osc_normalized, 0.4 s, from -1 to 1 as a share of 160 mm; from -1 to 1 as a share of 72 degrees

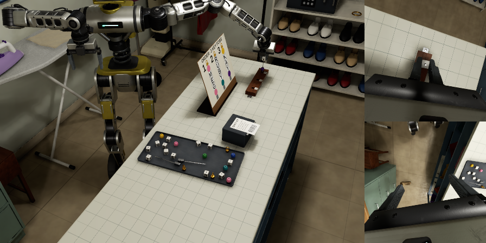R 357 -69 332, 0 0 -100, 0 100 0, 110. L -54 776 119, -44 17 -88, 35 93 0, 17. Base. Camera 1669 393 1113, -77 -4 -64, -2 100 -4

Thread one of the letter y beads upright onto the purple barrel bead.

[0.000, 0.000, 0.000, 0.000, 0.000, 0.000, -1.00, -0.004, 0.000, -0.258, 0.000, 0.000, 0.000, 0.82, 0.000, 0.000, 0.000]
